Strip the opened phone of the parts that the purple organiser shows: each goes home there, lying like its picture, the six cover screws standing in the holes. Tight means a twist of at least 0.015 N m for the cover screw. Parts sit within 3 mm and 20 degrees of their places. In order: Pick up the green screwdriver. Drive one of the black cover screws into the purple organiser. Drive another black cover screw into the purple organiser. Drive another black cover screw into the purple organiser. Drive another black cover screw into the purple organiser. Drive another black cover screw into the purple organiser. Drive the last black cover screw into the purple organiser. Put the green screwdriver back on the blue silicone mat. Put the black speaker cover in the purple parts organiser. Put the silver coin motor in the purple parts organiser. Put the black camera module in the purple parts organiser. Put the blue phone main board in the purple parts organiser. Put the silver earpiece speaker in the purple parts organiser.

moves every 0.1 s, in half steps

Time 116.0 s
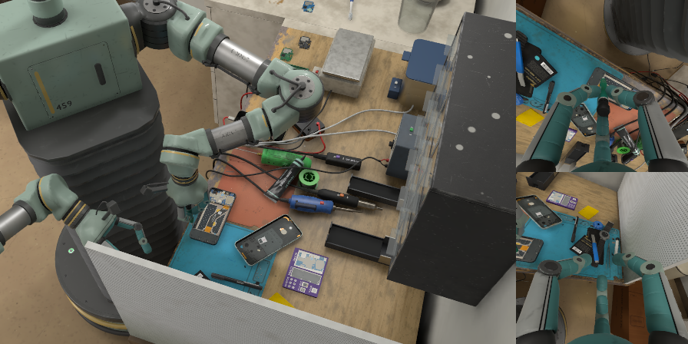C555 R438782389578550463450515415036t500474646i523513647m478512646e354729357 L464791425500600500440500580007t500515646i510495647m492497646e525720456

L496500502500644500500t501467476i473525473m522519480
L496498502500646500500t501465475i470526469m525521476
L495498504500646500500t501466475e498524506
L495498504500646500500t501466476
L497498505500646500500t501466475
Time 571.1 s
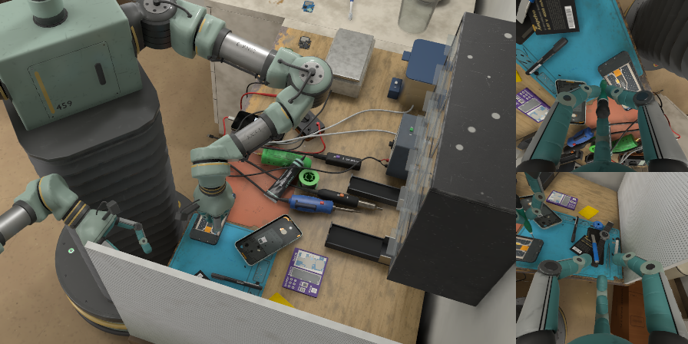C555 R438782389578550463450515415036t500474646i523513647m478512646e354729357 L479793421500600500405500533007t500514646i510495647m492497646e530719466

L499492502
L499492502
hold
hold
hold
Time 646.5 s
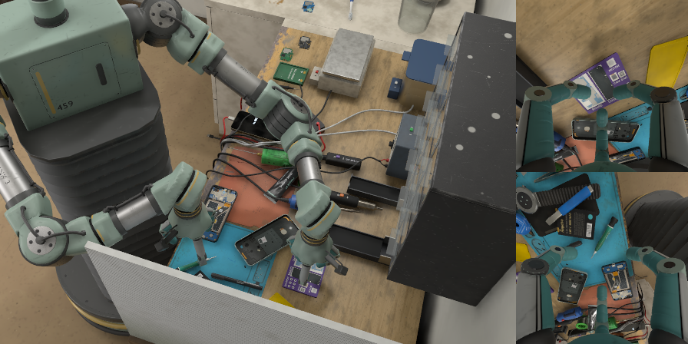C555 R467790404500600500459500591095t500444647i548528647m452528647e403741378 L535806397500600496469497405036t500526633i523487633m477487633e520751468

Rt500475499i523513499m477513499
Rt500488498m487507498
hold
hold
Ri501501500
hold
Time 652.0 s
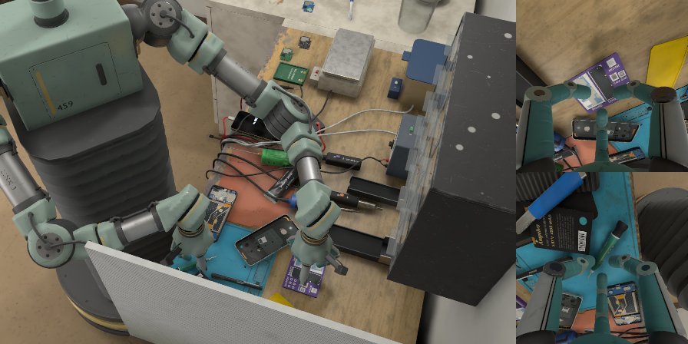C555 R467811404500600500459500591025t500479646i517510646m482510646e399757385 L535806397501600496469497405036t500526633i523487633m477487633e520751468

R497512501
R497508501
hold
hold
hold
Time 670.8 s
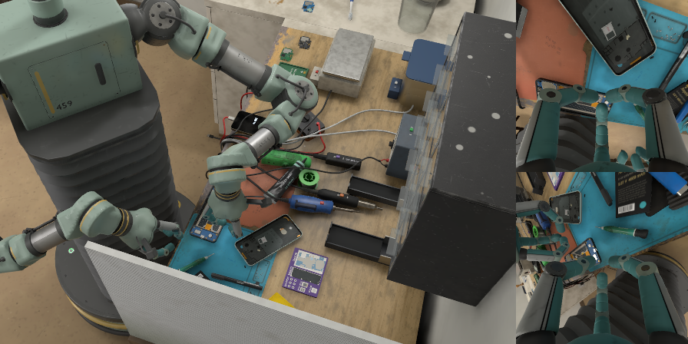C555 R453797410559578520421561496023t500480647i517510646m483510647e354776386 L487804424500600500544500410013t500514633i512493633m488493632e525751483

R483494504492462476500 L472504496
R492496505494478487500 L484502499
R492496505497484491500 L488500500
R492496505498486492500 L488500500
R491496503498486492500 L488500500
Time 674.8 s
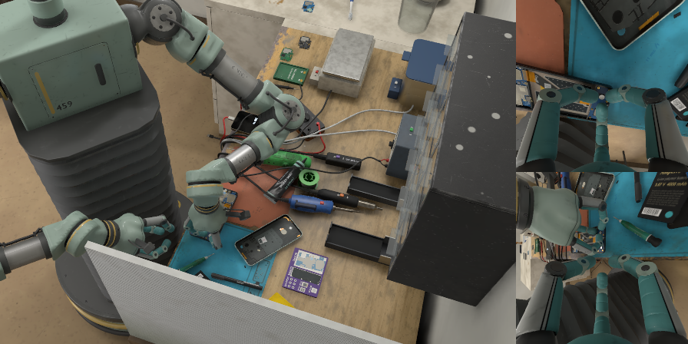C555 R448796412564567538442574466023t500480647i517510646m483510647e348741361 L474815422500600500543500410013t500514633i512493633m488493632e517761478

L499504502
L499504502
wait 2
Lt500497501i497502500m503502500
Li496503500m504502500
Lt500497501m504502500
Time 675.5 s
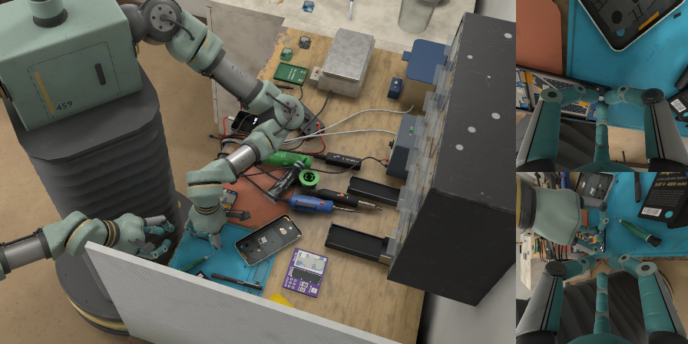C555 R448796412564567538442574466023t500480647i517510646m483510647e348741361 L474816422500600499543500410010t500512631i511493633m489493632e517761478

Lt500497501i496503500m504502500
Lt500497501i496502500m504503500
Lt500496501i500499500m499500500
Lt500499499i497501498m503501498
Lt500496496i492504494m508504494
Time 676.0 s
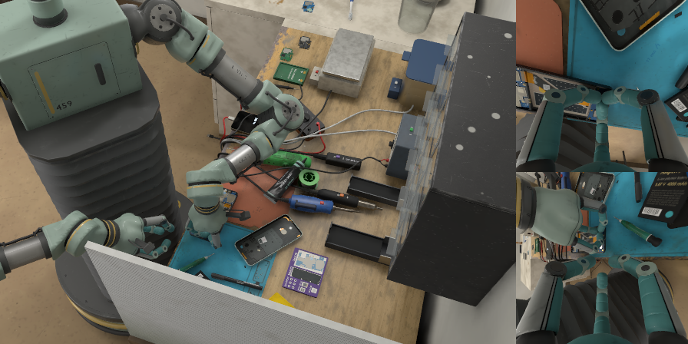C555 R448796412564567538442574466023t500480647i517510646m483510647e348741361 L474816422500600500543500410003t500508633i509495633m491495633e517761478

Lt500493494i488507490m513507490
Lt500492494i487507490m513507490
L499502502
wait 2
L499498502
L499496502
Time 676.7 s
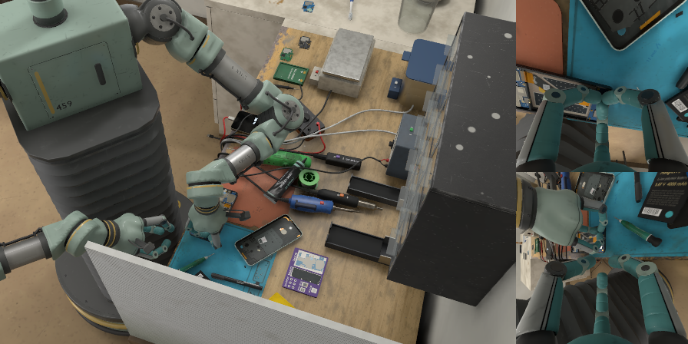C555 R448796412564567538442574466023t500480647i517510646m483510647e348741361 L474816422500600500543500410003t500509632i509496632m491495632e517761478

L499492502
L499490502
L499486502
L499484502
L499480502
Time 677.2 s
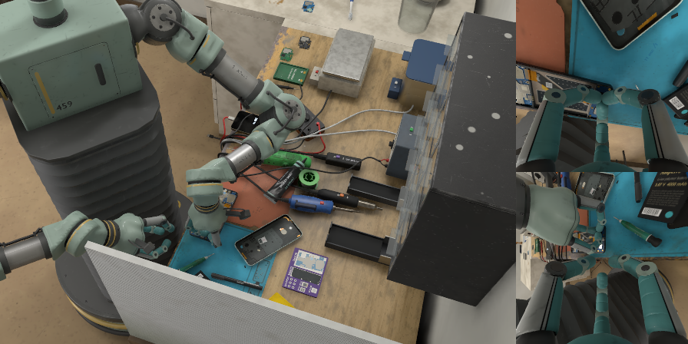C555 R448796412564567538442574466023t500480647i517510646m483510647e348741361 L474814422500600500543500410003t500509632i509496633m491495633e518760477

L499476502
L499474502
L499474502e504488491
L499480502e502494494
hold
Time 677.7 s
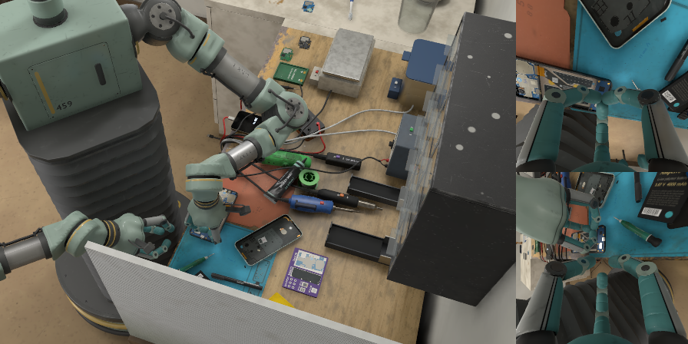C555 R448796412564567538442574466023t500480647i517510646m483510647e348741361 L474809422500600500543500410003t500509632i509496633m491495633e519757476

hold
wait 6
L521482490t500492493i487506490m514506490
L547468476
L578466457
L596476448
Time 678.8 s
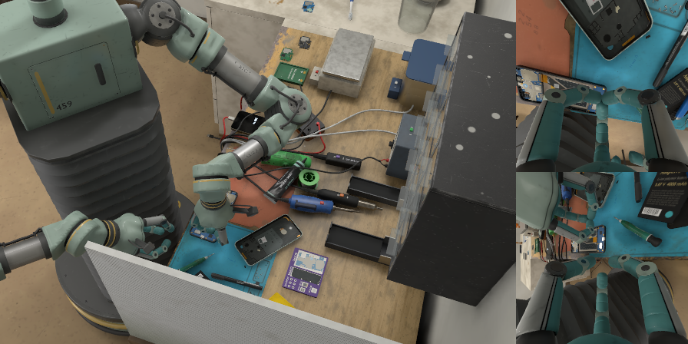C555 R448796412564567538442574466023t500480647i517510646m483510647e348741361 L481806419500600500543500410003t500509632i509496633m491495633e521753476

L609490442500498500500
L619494439e499494490
L621498438
L621500435
L621502435498498499500
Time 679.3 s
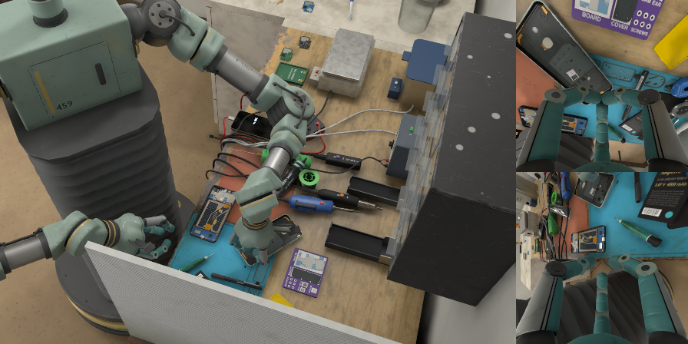C555 R448796412564567538442574466023t500480647i517510646m483510647e348741361 L503805407499600500544501410003t500509632i509496633m491495633e522751473

L619500434
L621500435
L617500438499498497500
L601508447
L580516457
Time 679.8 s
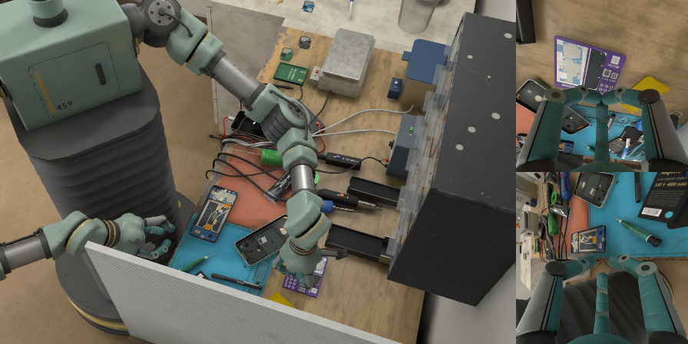C555 R448796412564567538442574466023t500480647i517510646m483510647e348741361 L531806391499600500545501411003t500509632i509496633m491495633e518748461

L557526470
L540528478
L522520488t500492494m514505489
hold
L500500500
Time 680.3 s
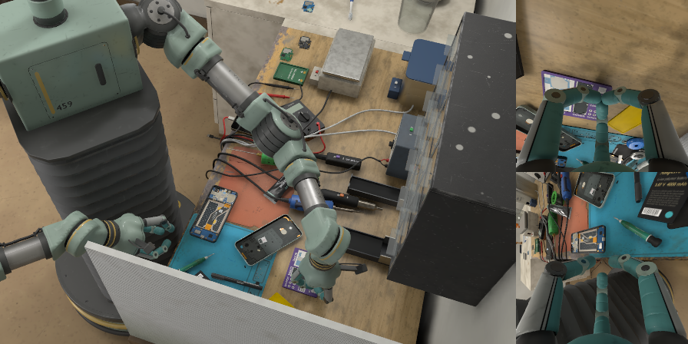C555 R448796412564567538442574466023t500480647i517510646m483510647e348741361 L539811386500600500545501411003t500508632i509496633m491495633e514746452

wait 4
L496496502
hold
hold
L496496502
hold
hold
hold
Li486505489m515505488
L496498502
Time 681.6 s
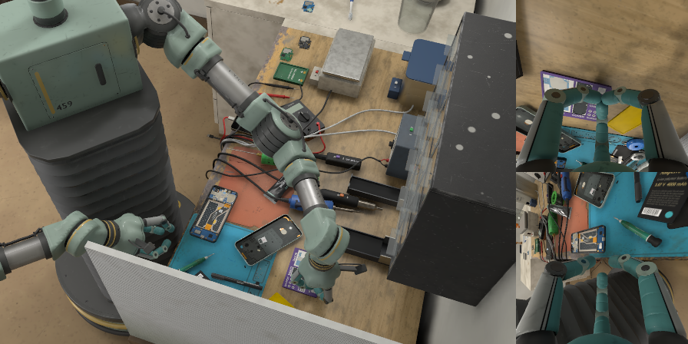C555 R448796412564567538442574466023t500480647i517510646m483510647e348741361 L539812386500600500545500411003t500508632i509495633m491495633e514746452

L496506502
L496512502
L496516502
L498514503
L498510503
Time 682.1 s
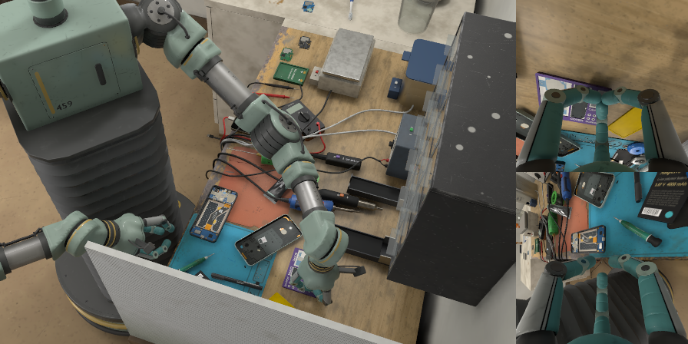C555 R448796412564567538442574466023t500480647i517510646m483510647e348741361 L539814386500600500545500411003t500508632i509495633m491495633e513747452

L498506503
L496502502
L496502502
hold
hold
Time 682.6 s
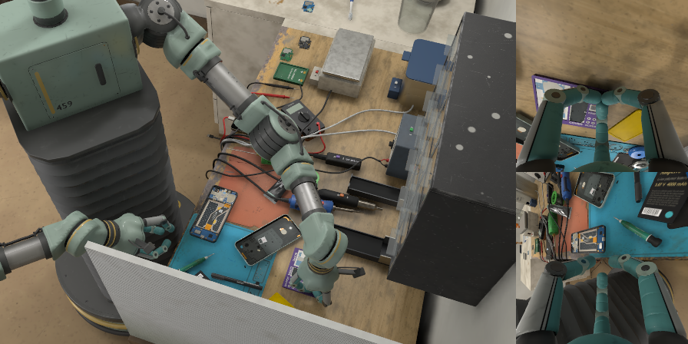C555 R448796412564567538442574466023t500480647i517510646m483510647e348741361 L539816386500600500545500411003t500508632i509495633m491495633e512748451

hold
Lt500494496i489504492m512504491
Lt500498499i495502498m505502497
Lt500501500i501500500m499500500
Lt500502500i502499500m498499500
Lt500504500i503498500m497498500
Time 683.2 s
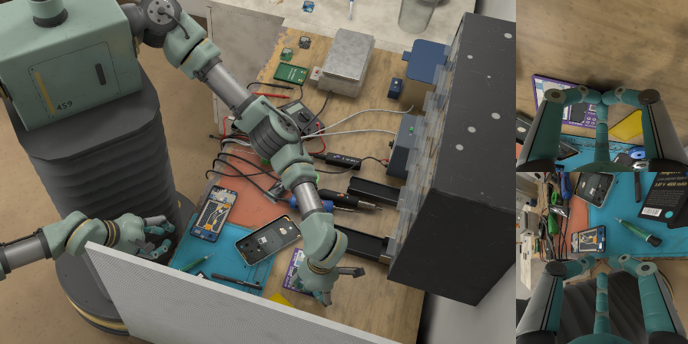C555 R448796412564567538442574466023t500480647i517510646m483510647e348741361 L539816386500600500545500411004t500509632i509495633m491495633e512748451

Lt500505500i504497500m496497500
Li503498500
hold
hold
hold
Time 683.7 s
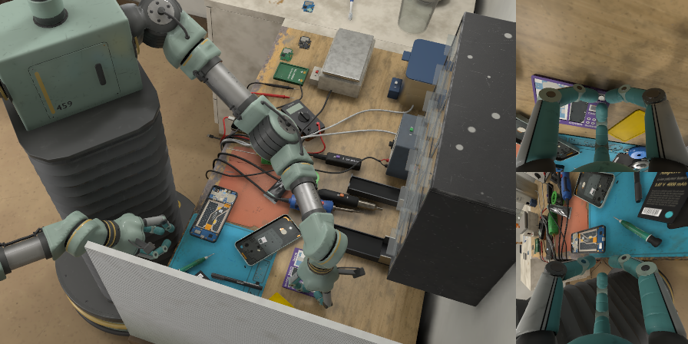C555 R448796412564567538442574466023t500480647i517510646m483510647e348741361 L539816386500600500545500411013t500514632i513493633m487492633e512748451

hold
L498490503
L498486503
L498482503
L496482502t500501500
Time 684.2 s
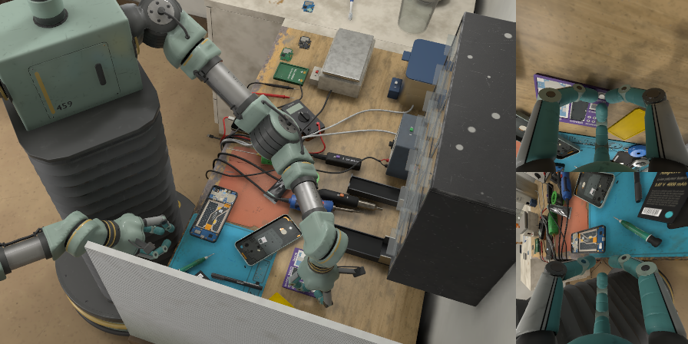C555 R448796412564567538442574466023t500480647i517510646m483510647e348741361 L539815386500600500545500411013t500514632i513493633m487492633e513747452

L496480502
L499476502t500501501
L499466502
L499456502
L498462503
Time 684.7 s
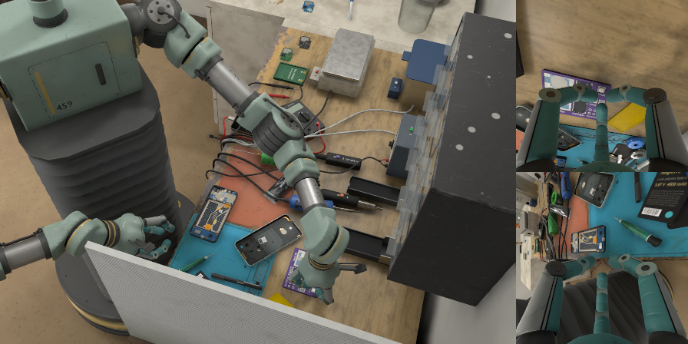C555 R448796412564567538442574466023t500480647i517510646m483510647e348741361 L539811386500600500545500411014t500515633i513493633m487492633e514746453

hold
hold
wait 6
L496496502
R499488502e503488499 L496488502e495490492
R499472502e503472499 L496472502e495474492
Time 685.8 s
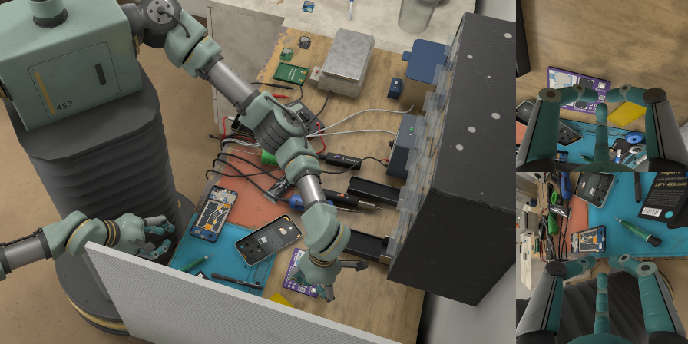C555 R448796412564567538442574466023t500480647i517510646m483510647e348741361 L539807386500600500545500411014t500515633i513493633m487492633e515745453

R499452502e504452498 L498452503e495456492
R498440503e504440498 L498436503e495442492
R498436503e504438498 L498434503e495438492
R498444503e503442499 L496442502e495440490
R499458502e502456501 L498458503e493454488
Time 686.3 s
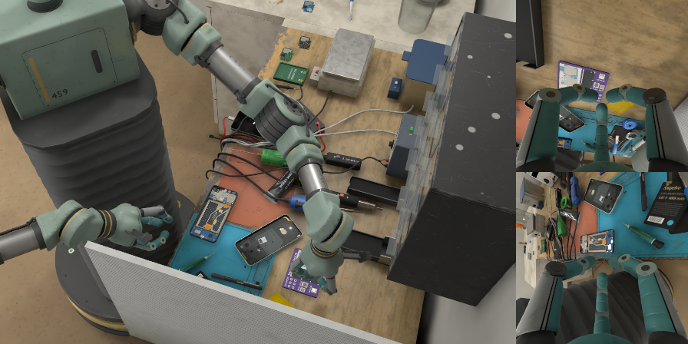C555 R448785412564567538442574466023t500480647i517510646m483510647e348730361 L539797386500600500545500411014t500515633i513493633m487492633e515734453

hold
hold
L496498502
L497496501
hold
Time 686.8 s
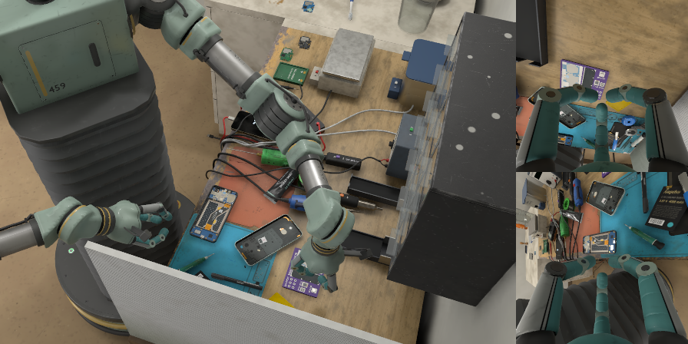C555 R449782412564567538442574466023t500480647i517510646m483510647e348728362 L539794386500600500545500411014t500515633i513493633m487492633e515731453

hold
R517512521499504502500t500505500i496498500m504497500 L472500529499496502500t500506500i506496500m494497500
R537528538497508505500 L446504558499494502500t500507500
R557542559496512507500t500505500i496498500m504497500 L420510586500490500500
R566546564495516508500t500504500i496497500m504497500 L414510596500490500500
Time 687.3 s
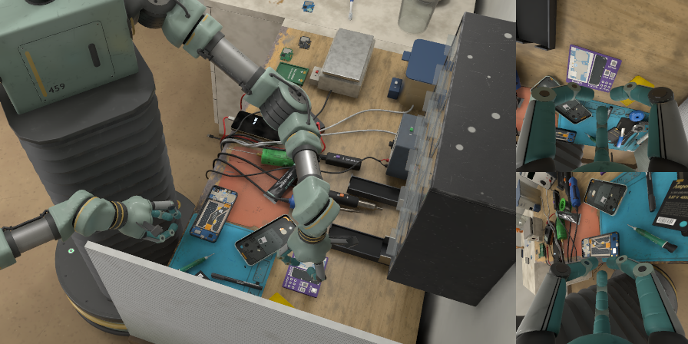C555 R455787418564569534439572468014t500485647i513508646m487508647e355734364 L531795395500600500549500413027t500522633i519489633m482489633e518736463

R569548566495518508500t500502499i498498499m503498499 L409510600500488500500
R567550565495518508500t500513494i485491492m516491491e586576563 L407510599502488501500
R560548558496516507500t500501499i499500499m502499499 L405510598502488501500
R549546546497512505500t500509496i489494494m512494493 L405512598502490501500
R534544532498508503500m509495495 L405512598501490503500
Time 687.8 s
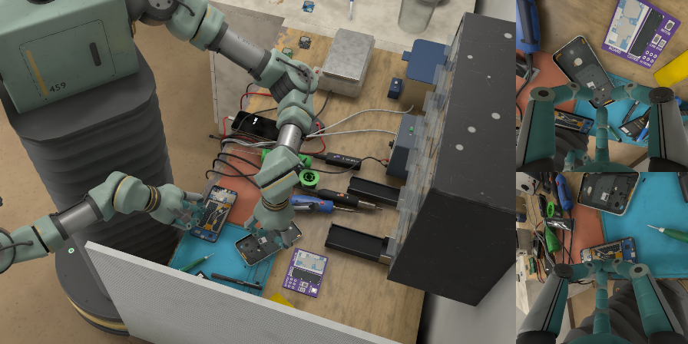C555 R468797429563573525432568473001t500491644i508504644m493504644e372749376 L514797414500600499555499417028t500522633i519489633m481489633e523740484

R523540520t500509495i488493493m512493492 L405512598501490503500
R514538511t500496502i504503503m495503503 L405512598501488503500
R509536508i504503503 L405512598502488501500
R506534506t500496502 L409512596502488501500
R507530504 L410512594500490500500e491516551
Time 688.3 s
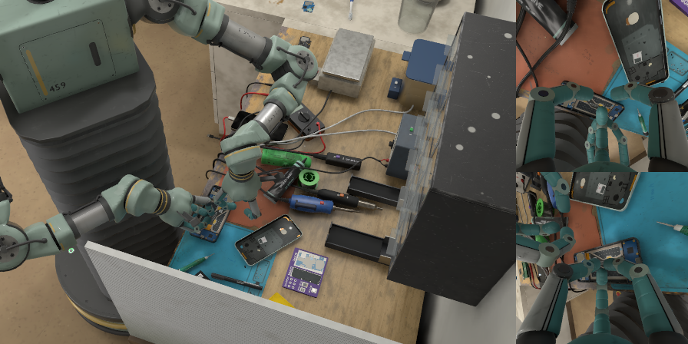C555 R472807432563574524431567474007t500489646i510506646m490506646e375754381 L492801437500600499562500422028t500522633i519489633m481489633e524741499

R505526503 L418514585500492500500e487520546
R503522502 L429518573500494500500
R502518501 L443520558
R500514500 L452522548
R499512502 L458524542
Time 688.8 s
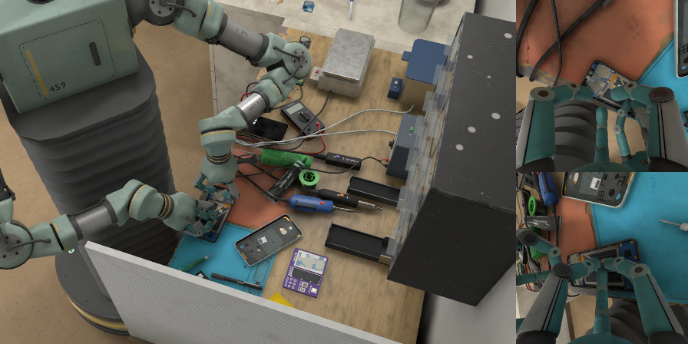C555 R473812432563574524431567474008t500488646i510506646m490506646e376756384 L479805451500600499565500424028t500522633i519489633m481489633e521745507

R497512501 L461524539
R497510501 L470518531
R497512501
R497512501
Ri501503502 L497498501
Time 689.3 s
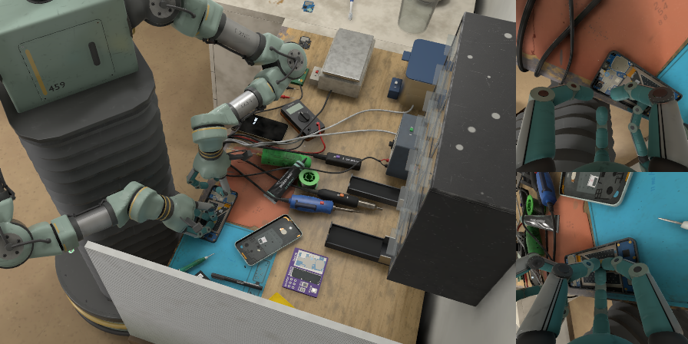C555 R473813432563574524431568474005t500488646i509502645m491502645e376756384 L475809456500600499565500424028t500522633i519489633m481489633e519748511

Rm499505502
Ri502506503
Ri503507503m498507503
Rm498508503
Ri504508504
Ri504509504m498509504
Ri504509504m497510504 L500500500
Ri504510504m497510504
Ri505510504m496510504
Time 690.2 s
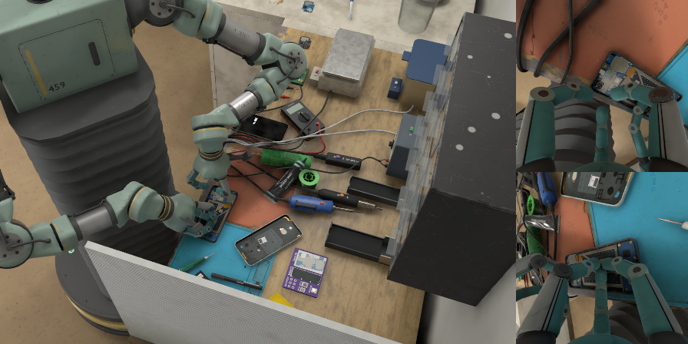C555 R473813432563573524431568474005t500488646i509504646m491504646e376756384 L475809456500600499565500424028t500522633i519489633m481489633e519748511

Ri505510504m496511504
Ri505511504
Rm495511504
Ri506511504m495511504
Ri506511504m494512504
Ri506512504
Ri507512504m494512504
hold
Rm493512504 L498498499500506500500t500494500i495503500m505503500
Rm493512504 L499500502498528499500
Ri508512504m492512504 L501502503498552499500t500494500
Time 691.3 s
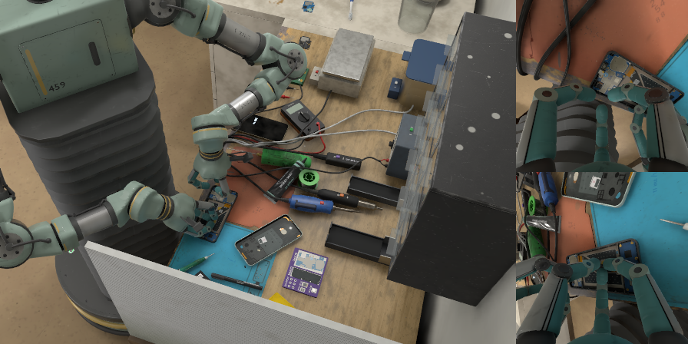C555 R473812432564573524432568474006t500488646i509505646m491505646e376756384 L475809456500600499562500421021t500518633i516491633m484491633e519748511

Ri508512505 L502504504496570499500t500498500
Rm492513505 L502506504496578499500t500494496i491505494m509505494e502496511
Ri509512505 L502506504496580499500t500498500i498501500m502501500
Rm491513505 L499508504496580499500t500493495i490506493m510506493
Ri509512505 L502506504496578499500t500501501i501500501m499500501
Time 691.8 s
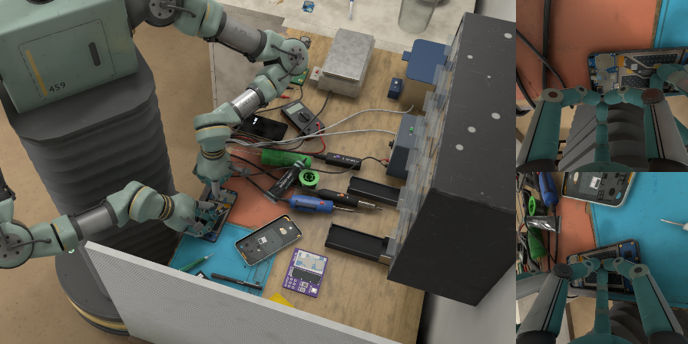C555 R474812432564573524432568474006t500488646i509506646m491506646e376756384 L476811456499600497506497400004t500511630i508495629m492495629e520746513

Ri510512505 L501508503494576498500t500502501i502499502m497499502
L501508503497566498500
Rm490513505 L501510503497552498500
Ri511512506 L499512502498530499500m499499501
L499512502
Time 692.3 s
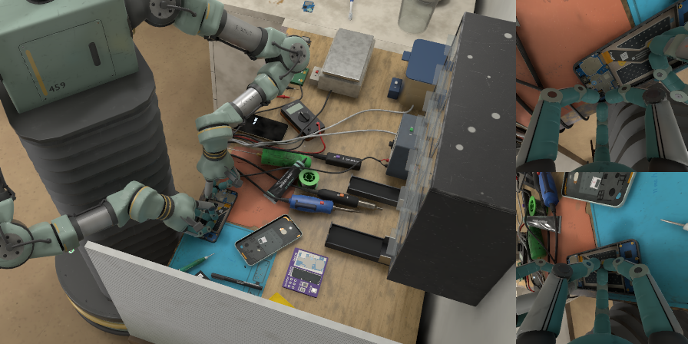C555 R474812432564573524432568474006t500488646i509506646m491506646e376756384 L476813457498600495468494405011t500514632i512494632m488494632e521745514

Rm489513506 L497508501500504500500
hold
Ri512513506 L498498499
Rm489513506
Rm488513506
hold
Ri512512506
hold
Ri513512506m487512506
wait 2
L499502502
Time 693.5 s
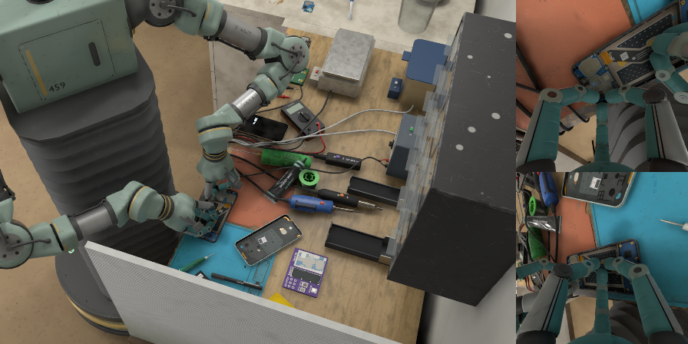C555 R473812432564573524432568474007t500488646i510506647m490506647e376756384 L476814457498600495466494406011t500514632i512494632m488493633e520745514

Ri513513505 L499506502
L499508502
Rm487513505 L497508501
L497506501
L498506499
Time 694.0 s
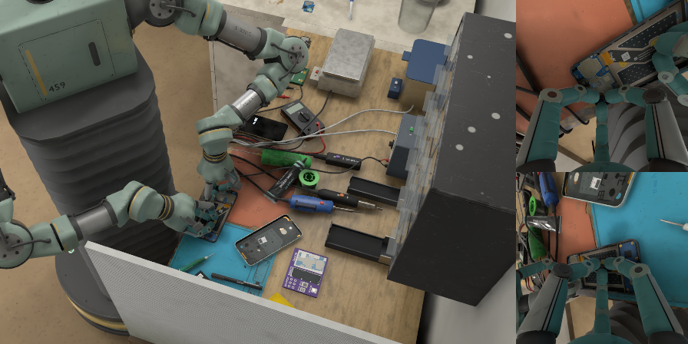C555 R473812432564573524432568474008t500488646i511506647m489506647e376756384 L476816457498600495466494406011t500514632i512494632m489494631e520746514

L500506500
Li501499501
Lm498499502
Lm498499503
hold
Ri511513505 Lt500496501i498501502m501501503
Li497502501m502501502
Lt500495501m503501502
Lt500495500i496502500m503501501
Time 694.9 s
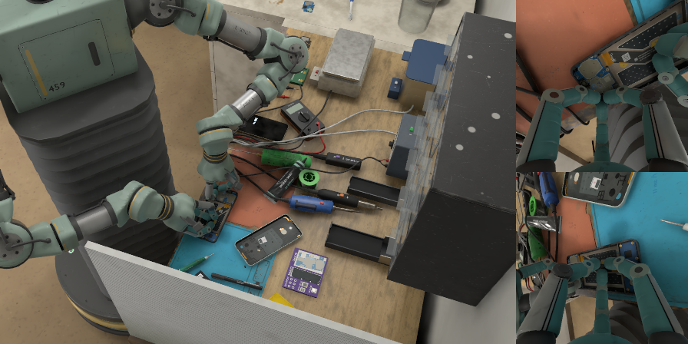C555 R473812432564573524432568474009t500488646i511506647m489506647e376756384 L476816457498600495466494406005t500510633i509494632m491495632e520746514

Lt500499500i501500501m503502501
Lt500500499m503502501
Rm489512505 Lm504502501
Ri511512505 Lt500497498i497502498m502501499
Lt500492495i490505493m508504494
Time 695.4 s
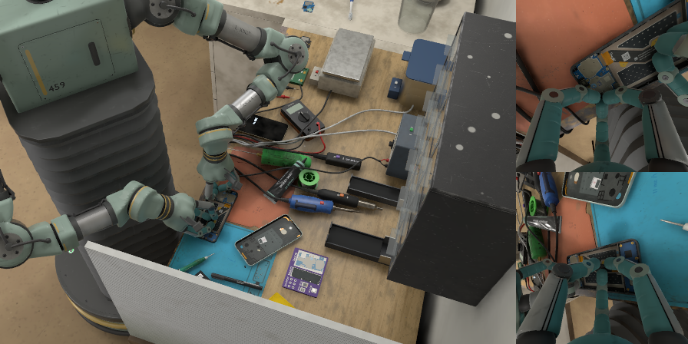C555 R473812432564573524432568474009t500488646i511506647m489506647e376756384 L476816457498600495466494406003t500510632i510495632m494497632e520746514

Ri510512505 Lt500487491i484509487m513507488
Lt500486490i483510486m514508487
Li484511487
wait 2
L495500504t500493496i492506494m507505494
Rm489512506 L495498504t500500499i499500500m501500500
Rm490512506 L495494504t500502500i501499500m499499500
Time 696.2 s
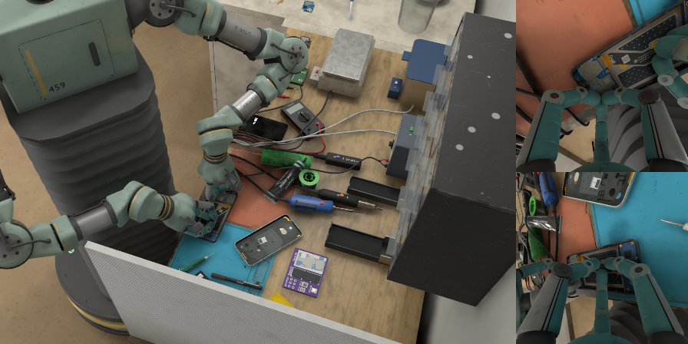C555 R473812432564573525432568474009t500488646i511506647m489506647e376756384 L477816456498600495466494406000t500509632i508493631m496497631e520746514

L495492504t500503500i503498500m497498500
Ri509512505 L494492501t500504500i503497500m496498500
L493494500t500508500i507496500m491495500
Rm489512505 L491496499t500508500m490495501
L489498498i505499501
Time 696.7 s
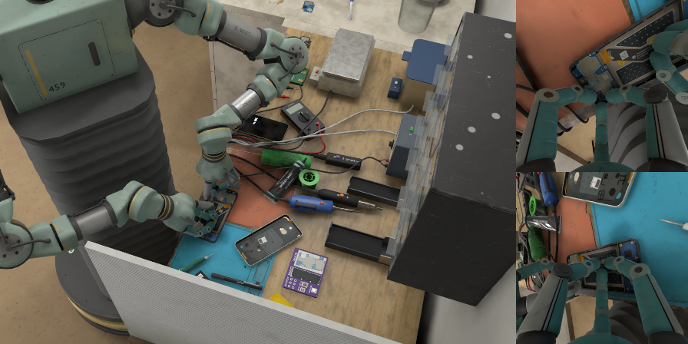C555 R473812432564573525432568474008t500488646i511506647m490506647e376756384 L475815457498600495466495406016t500517632i514490632m488492631e520746514

L492502497m495498502
Ri508512504 L496504499
hold
L499504502t500501501m499499501
Lm498499501
Rm489512504
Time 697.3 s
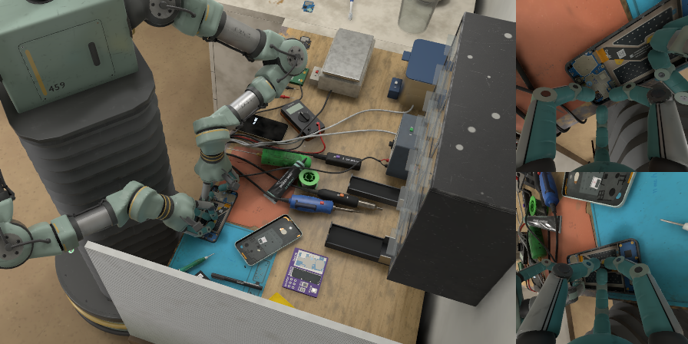C555 R473812432564573524432568474009t500488646i511506647m489506647e376756384 L475816457498600495466494406023t500520633i517490632m484491631e519747514

Ri507512504 Li501500500
Lm497498502
Li501500501
Lm497498503
Rm491512505 L496502499
L493502500
L491502499m497498504
L491502499i502500501m496498504
Rm492512505 L491502499
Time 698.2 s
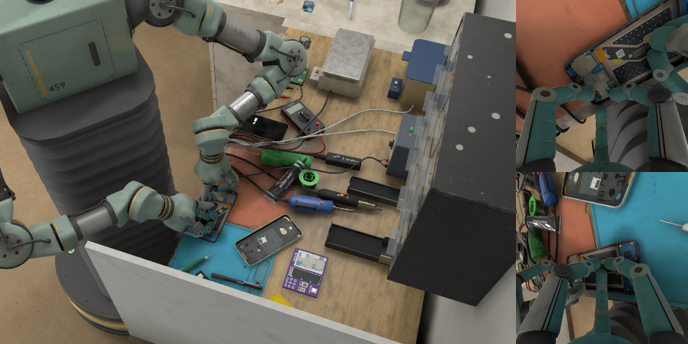C555 R473812432564573524432568474009t500488646i511506647m489506647e376756384 L474816456498600495466495406023t500520633i517490632m485490631e519747513

L490502501m494498504
hold
L493502500m500501500
Lm502502498
Rm492512505 Li499501502m503502498
Ri507512504
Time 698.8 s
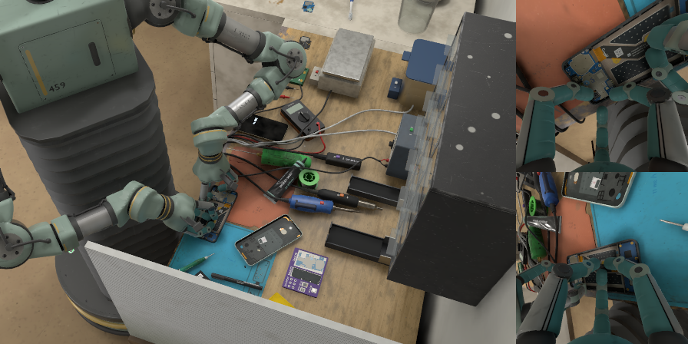C555 R473812432564573524432568474009t500488646i511506647m489506647e376756384 L474816456499600495466495406026t500520633i519489632m482490633e519748513

Li498501502
Rm493512505 L493500500
Li498502501
Ri506512504 L493500500
L494500501
L494498501i497502500
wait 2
Ri505512504 L494498498
Rm492511504 Li496502499
Li496502498
L494498501i496503498
Rm493511504 Li496503497
